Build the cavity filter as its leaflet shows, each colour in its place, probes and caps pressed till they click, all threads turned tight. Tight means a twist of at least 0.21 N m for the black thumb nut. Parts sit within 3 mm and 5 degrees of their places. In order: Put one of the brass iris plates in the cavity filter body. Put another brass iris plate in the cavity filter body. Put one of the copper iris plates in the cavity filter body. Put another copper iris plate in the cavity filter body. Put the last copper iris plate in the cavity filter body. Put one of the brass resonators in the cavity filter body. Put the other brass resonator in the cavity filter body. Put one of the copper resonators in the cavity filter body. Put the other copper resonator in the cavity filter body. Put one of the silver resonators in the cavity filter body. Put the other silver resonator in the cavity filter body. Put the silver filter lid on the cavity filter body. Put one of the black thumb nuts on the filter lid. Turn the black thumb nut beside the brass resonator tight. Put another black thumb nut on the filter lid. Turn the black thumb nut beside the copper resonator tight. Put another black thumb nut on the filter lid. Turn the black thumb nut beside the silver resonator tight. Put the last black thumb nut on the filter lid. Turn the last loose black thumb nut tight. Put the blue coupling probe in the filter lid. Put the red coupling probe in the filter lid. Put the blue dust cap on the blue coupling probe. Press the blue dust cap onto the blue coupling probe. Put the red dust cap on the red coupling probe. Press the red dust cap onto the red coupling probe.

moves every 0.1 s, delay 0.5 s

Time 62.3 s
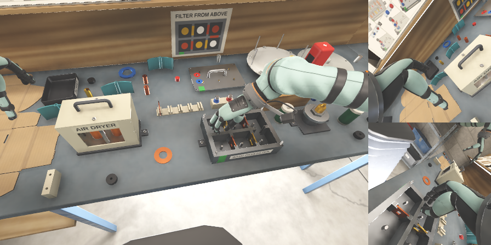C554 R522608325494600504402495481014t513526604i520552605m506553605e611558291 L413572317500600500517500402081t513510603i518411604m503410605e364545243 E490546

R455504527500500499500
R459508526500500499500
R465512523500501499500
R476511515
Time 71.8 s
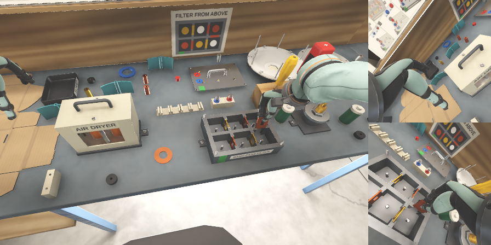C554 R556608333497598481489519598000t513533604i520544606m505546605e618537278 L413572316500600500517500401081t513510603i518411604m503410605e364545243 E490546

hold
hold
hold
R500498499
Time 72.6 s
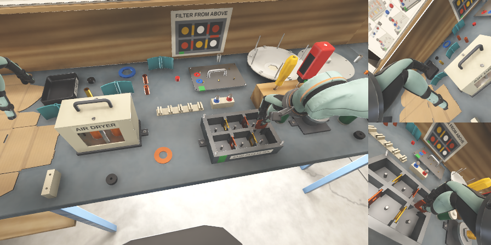C554 R556609331498600493491507599000t513533604i520544606m505546605e620537275 L413572316500600500517500401081t513510603i518411604m503410605e364545243 E490546

R501510494510500502500
R500514497504500501500
R500514499
R500511499e497504507
R500505499
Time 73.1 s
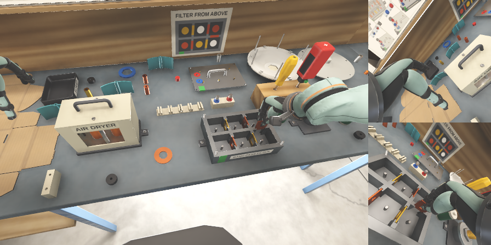C554 R556610331497600500491500600000t513533604i520544606m505546605e620537274 L413572316500600500517500401081t513510603i518411604m503410605e364545243 E490546

R500500499
hold
hold
hold
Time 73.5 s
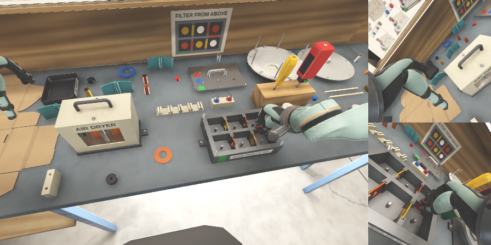C554 R556616330495600506491493599000t513533604i520544606m505546605e621540274 L413572316500600500517500401081t513510603i518411604m503410605e364545243 E490546

hold
Rt500504499i499498499m500498499
Rt500501500i500500501m500499500
Rt500499500i500501500m500501500
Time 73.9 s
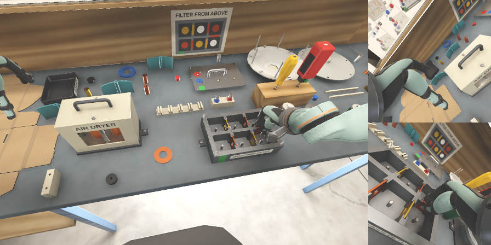C554 R556617330495600506491493599000t513533604i520544606m505546605e620540275 L413572316500600500517500401081t513510603i518411604m503410605e364545243 E490546

Rt500498500i500502500m500502500
Rt500498500i500502500m500503500
R500498499t500497500i500503500m500503500
Rt500495500i500507500m500505500
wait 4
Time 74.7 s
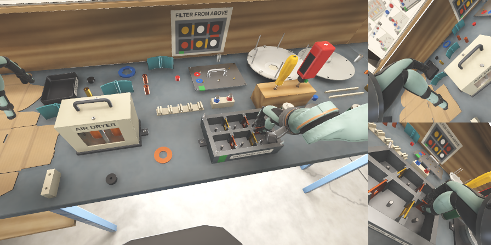C554 R556617330496600506491493599003t512531605i520546606m505548605e620540275 L413572316500600500517500401081t513510603i518411604m503410605e364545243 E490546

hold
hold
hold
R500495499i500499499
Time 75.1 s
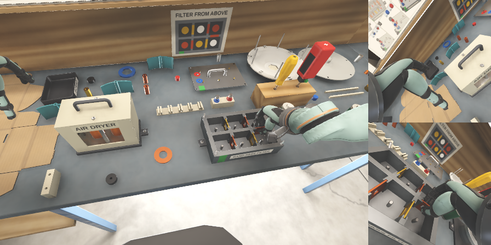C554 R556617330496600506491493599013t512527605i520552606m505552605e620540275 L413572316500600500517500401081t513510603i518411604m503410605e364545243 E490546

R500489499
R500487499
R500489499
R500493499
hold
R500498499
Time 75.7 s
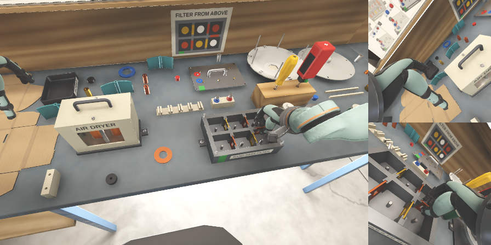C554 R556615330495600506491493599014t512526605i520552605m505552605e620539275 L413572316500600500517500401081t513510603i518411604m503410605e364545243 E490546

hold
hold
R500497502
R498491511501501499500
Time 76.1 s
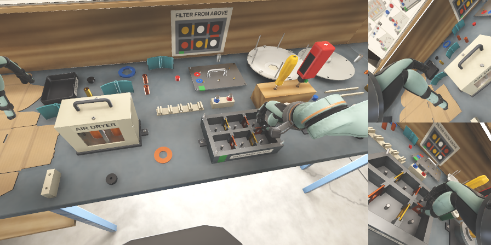C554 R556612330496600506491493599014t512526605i520552605m505552605e621537273 L413572316500600500517500401081t513510603i518411604m503410605e364545243 E490546

R493479526502503497500
R486465538502504495500e489508526
R478453541500503496500e483509532
R472446533497501498500e480505533
R470446521495498500500e479504530
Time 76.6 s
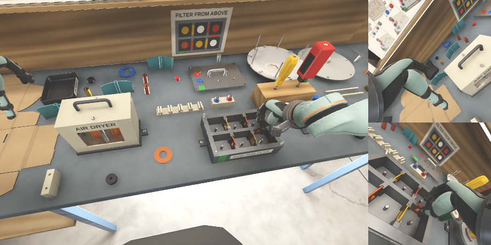C554 R556611331496600507491493599014t512526605i520552605m505552605e621537273 L413572316500600500517500401081t513510603i518411604m503410605e364545243 E490546

R474454509495496501500e482501523
R482470502496496502500e487500515
R492486499e494502507
Re499503502
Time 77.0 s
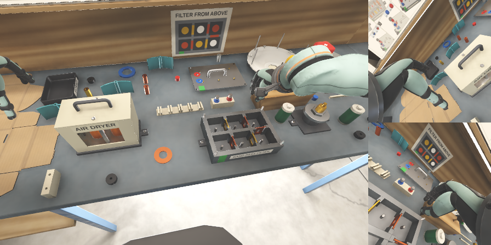C554 R549595348502600507495493600014t512526605i520552605m505552605e615539283 L413572316500600500517500402081t513510603i518411604m503410605e364545243 E490546

hold
R501499499
hold
Lm500503500
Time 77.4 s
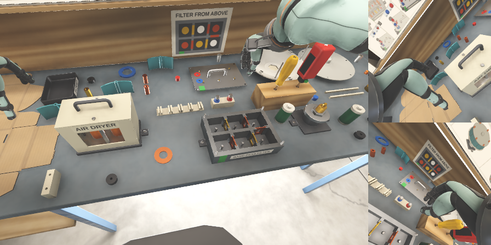C554 R539578352500600500490500600014t512526605i520552605m505552605e608540293 L413572316500600500517500402081t513510603i518411604m503410605e364545243 E490546

Li498500500m500520498
Li496500500m500543484
Li496500500m501548463
Li497500500m502531462
Lm502512475
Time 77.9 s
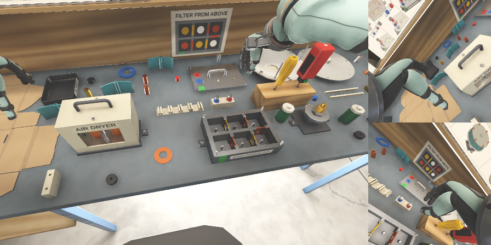C554 R539578352500600500490500600014t512526605i520552605m505552605e608540294 L413572316500600500517500402081t513510603i518411604m503410605e364545243 E490546

hold
Lm500501495
L500499499t500499500i500501500
L499504509500501500500t500493501i500507501
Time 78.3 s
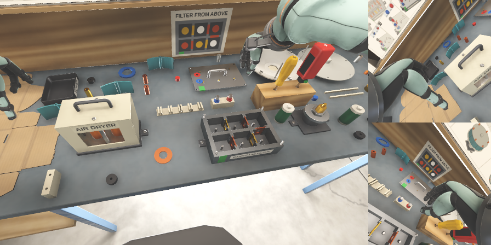C554 R539578352500600500490500600014t512526605i520552605m505552605e608540294 L413572316500600500517500401063t513510603i514411604m504458582e364545243 E490546

L497511521500503500500t500488501i500512501
L495519533500504500500t500485501i500515501
L494525541501505500500t500487500i500514500
L495528544501506500500t500488500i500513500
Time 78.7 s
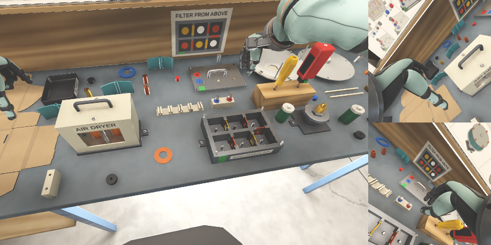C554 R539578352500600500490500600014t512526605i520552605m505552605e608540294 L413572316500600500517500401061t513510603i513411604m505463564e364545243 E490546

L496529544501506500500t500487500i500512500
L497529544501506501500t500489499i500509499
L498530543501506501500t500501500i499500500
L499532542501505501500t500499500i500502500
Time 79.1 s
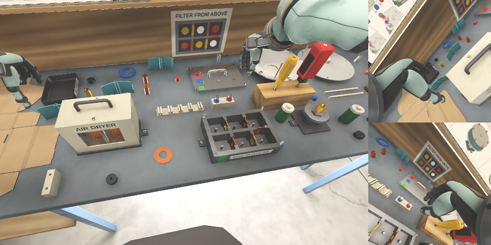C554 R539578352500600500490500600014t512526605i520552605m505552605e608540294 L412579328500600500513499401041t513498605i513425605m505463562e366551249 E490546

L500533541501505500500t500493499i500508499
L502534536501505500500t502471491i503529490m500500498
L503534530501505501500t500498500i499500500m500501500
L503526520502504501500i500492502m500500501
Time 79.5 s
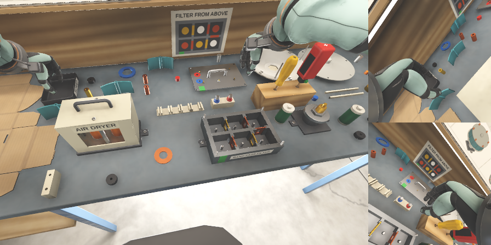C554 R539578352500600500490500600014t512526605i520552605m505552605e608540293 L410592348500600499503499400021t513484604i513439605m505463562e373564260 E490546

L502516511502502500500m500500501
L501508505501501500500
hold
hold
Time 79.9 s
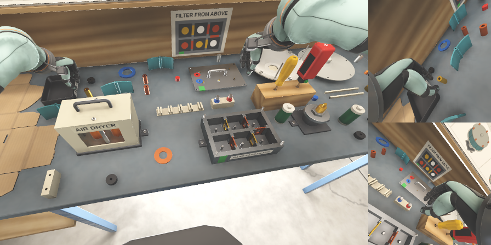C554 R539578351500600500490500600014t512526605i520552605m505552605e608540293 L410608365500600498495498400000t513471601i514454601m505463561e384572271 E490546

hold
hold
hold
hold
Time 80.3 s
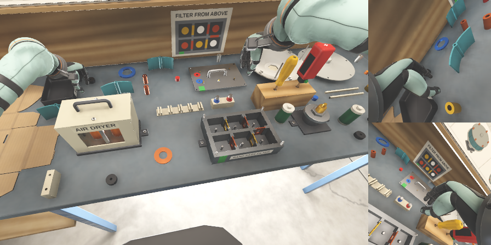C554 R539578351500600500490500600014t512526605i520552605m505552605e608540293 L411615370500600499492499400017t513482604i513440605m505463562e390576276 E490546

L499496495501507500500
L498494492501515500500
L498493491501517500500
L498494491501517500500
L498494491501518500500
L499495492500518500500
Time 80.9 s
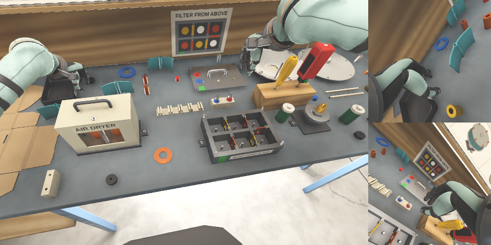C554 R539578351500600500490500600014t512526605i520552605m505552605e608540293 L411615370500600500490500400018t513482604i513440605m505463562e390576276 E490546

L500496492500517499500
L500497491500517499500
L499498491501518500500
L499499491501518500500
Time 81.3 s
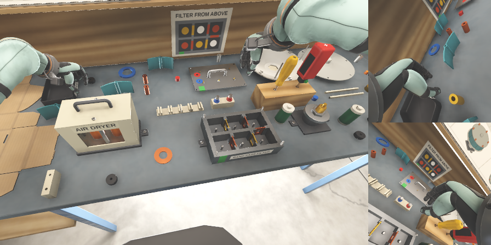C554 R539578351500600500490500600014t512526605i520552605m505552605e608540293 L410612367500600502465502406018t513482604i513440605m505463562e387576273 E490546

L500499492500517499500
L500500492500517499500
L500501491500517500500
L500501491500517500500
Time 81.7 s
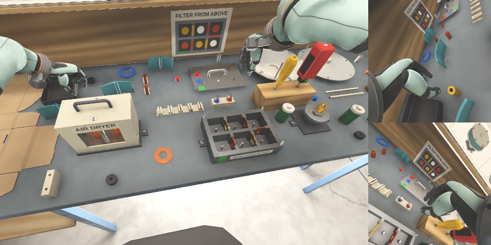C554 R539578351500600500490500600014t512526605i520552605m505552605e608540293 L410611363501600502441502419018t513482604i513440605m505463562e386576273 E490546

L500501491500518499500
L500502491500518499500
L501502492500517500500
L500502493500516500500
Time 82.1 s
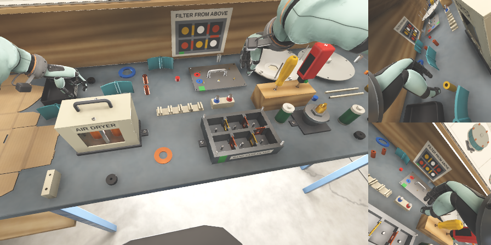C554 R539578351500600500490500600014t512526605i520552605m505552605e608540293 L410612360503600502421504438018t513482604i513440605m505463562e388576274 E490546

L500502494500514500500
L500500495500512500500
hold
hold
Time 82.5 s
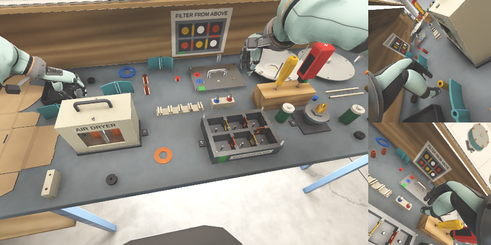C554 R539578351500600500490500600014t512526605i520552605m505552605e608540293 L410614357504600502407505462018t513482604i513440605m505463562e391575277 E490546

L500498498500500500500
hold
hold
hold
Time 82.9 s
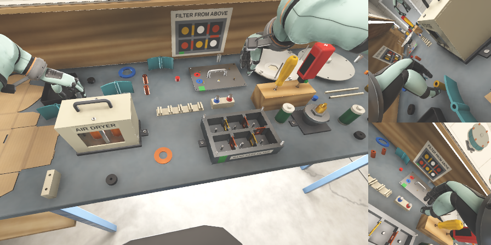C554 R539578351500600500490500600014t512526605i520552605m505552605e608540293 L409615355505600501402505482018t513482604i513440605m505463562e395573281 E490546

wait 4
L500499497
hold
hold
hold
L500504499500500503500
L499510499499500505500
L499510498499500504500
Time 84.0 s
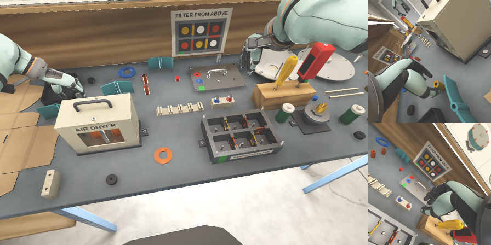C554 R539578351500600500490500600014t512526605i520552605m505552605e608540293 L409615355505600501402505482018t513482604i513440605m505463562e395573281 E490546

L500506498
L501503498
hold
hold
Lt500497500i500502500
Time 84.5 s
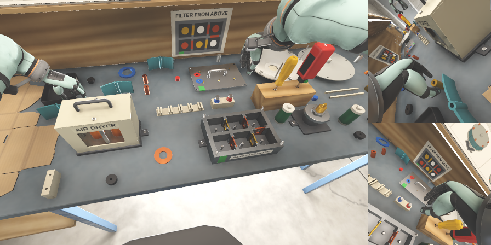C554 R539578351500600500490500600014t512526605i520552605m505552605e608540293 L409617355501600500402501482018t513482604i513440605m505463562e396573282 E490546

Lt500495500i500504500
Lt500495500i500504500
Lt500496500i500504500
Lt500496500i500505500
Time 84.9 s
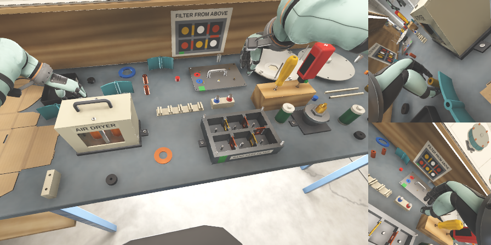C554 R539578351500600500490500600014t512526605i520552605m505552605e608540293 L409620355500600500402500482018t513482604i513440605m505463562e397574282 E490546

Lt500496500
Li500505500
Lt500496500i500505500
Lt499500500i500501500
Lt500496499i500504499m500500499
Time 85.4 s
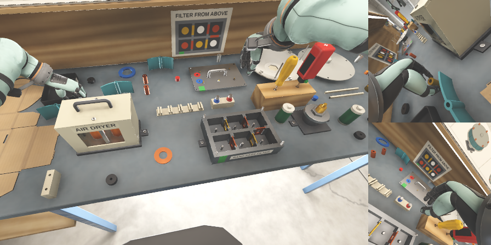C554 R539578351500600500490500600014t512526605i520552605m505552605e608540293 L409620355500600500402500482012t513478604i513443605m505463562e397574282 E490546

Lt500495498i501506498m500500497
Lt501493498i501507498
Li501507498m500500497
Lm500500497
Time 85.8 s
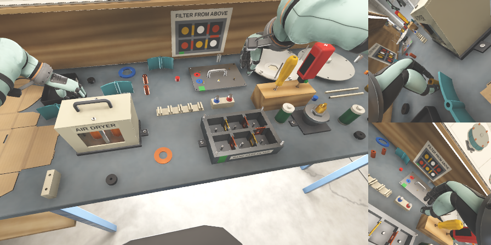C554 R539578351500600500490500600014t512526605i520552605m505552605e608540293 L409620355500600500402500482007t513475605i513447606m505463562e397574282 E490546

Lt500498500i500502500
Lm500500498
Lt499503501i499498501m500500505
Lt499499501i500502501
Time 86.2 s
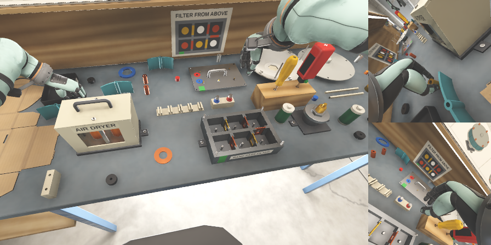C554 R539578351500600500490500600014t512526605i520552605m505552605e608540293 L409620355500600500402500482005t513474604i513448605m505463560e397574282 E490546

hold
Lt500497500i501504500
Lt500496500i501504499
Lt500496500
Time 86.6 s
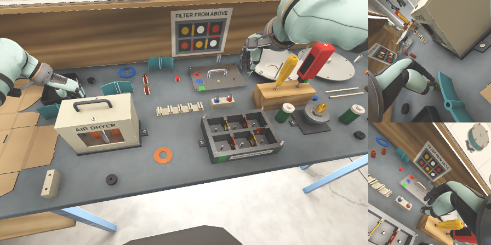C554 R539578351500600500490500600014t512526605i520552605m505552605e608540293 L409620355500600500402500482000t514469603i514454605m505463557e397574282 E490546

Lt500496500i500502500
Lt500499500i499500500
Lt500496498i500505498m500500499
Lt500499499i500502499
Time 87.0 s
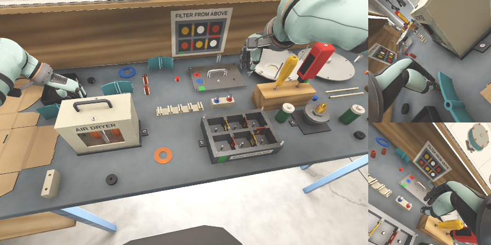C554 R539578351500600500490500600014t512526605i520552605m505552605e608540293 L409620355500600500402500482000t513469604i514455606m505463562e397574282 E490546

Lt500506500i499492501
Lt500513500i498481501m500500501
Lt500513500i498479501m500500501
Li499487499
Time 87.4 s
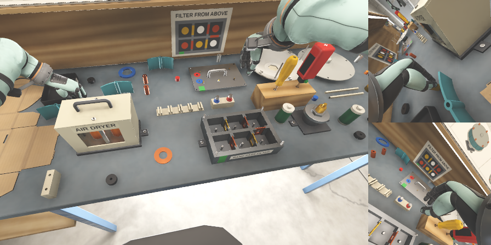C554 R539578351500600500490500600014t512526605i520552605m505552605e608540293 L409620355500600500402500482000t513466605i514456606m505463562e397574282 E490546

Li500494499
hold
Lt500501500
hold
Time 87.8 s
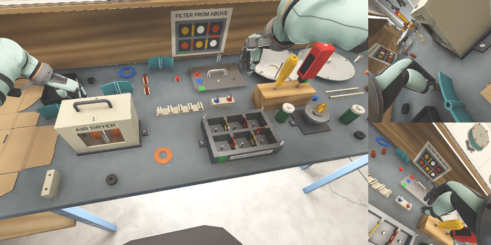C554 R539578351500600500490500600014t512526605i520552605m505552605e608540293 L409620355500600500402500482001t513472605i513453606m505463562e397574282 E490546

hold
hold
L500491499
L500485498
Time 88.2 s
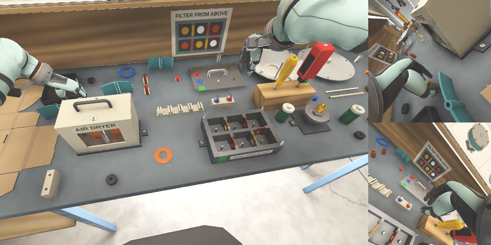C554 R539578351500600500490500600014t512526605i520552605m505552605e608540293 L409620355500600500402500482018t513482605i513440606m505463563e397574282 E490546

L500486497501500497500
L499490497501500495500
L499494498501500496500
hold
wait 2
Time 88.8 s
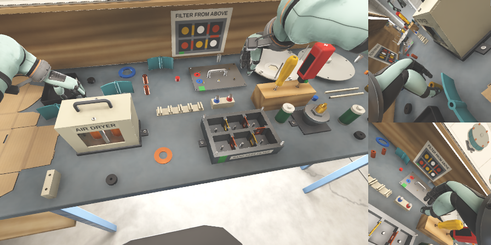C554 R539578351500600500490500600014t512526605i520552605m505552605e608540293 L409617355500600500402500482018t513482605i513440606m505463563e396573282 E490546

hold
hold
L498503503499500503500
L497508507499500505500
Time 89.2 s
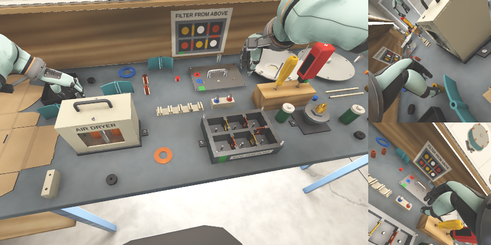C554 R539578351500600500490500600014t512526605i520552605m505552605e608540293 L409614355505600501402505482018t513482605i513440606m505463563e395573281 E490546

L499510505499501504500
L500509500
L501505497
L500500497
hold
Lt500497500i500504500
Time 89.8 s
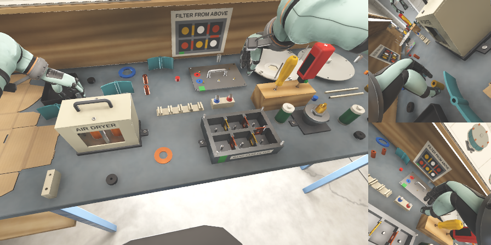C554 R539578351500600500490500600014t512526605i520552605m505552605e608540293 L408617357502600500402502482018t513482605i513440606m505463563e399571284 E490546

Lt500494500i500506500
Li500506500
Lt500495500i500506500
Lt500496500i500506500
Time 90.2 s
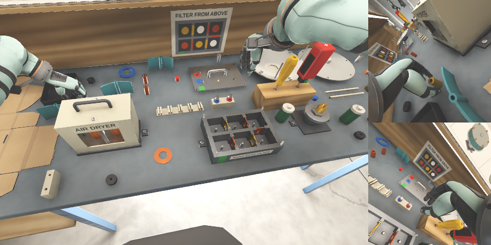C554 R539578351500600500490500600014t512526605i520552605m505552605e608540293 L408620357500600500401500483018t513482605i513440606m505463563e401570286 E490546

Lt500496500i501507500
Lt500499499i500503499
Lt500495498i501506497m500500499
Lt501492498i501507497m500500497
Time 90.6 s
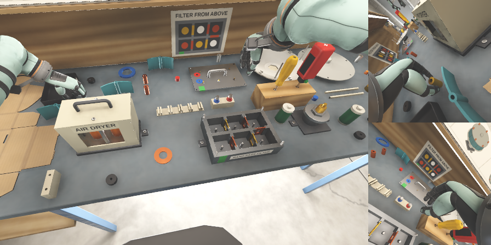C554 R539578351500600500490500600014t512526605i520552605m505552605e608540293 L408620357500600500401500483011t513477605i513444606m505463563e401570286 E490546

hold
Lm500500497
Lm500500497
Lt500493498
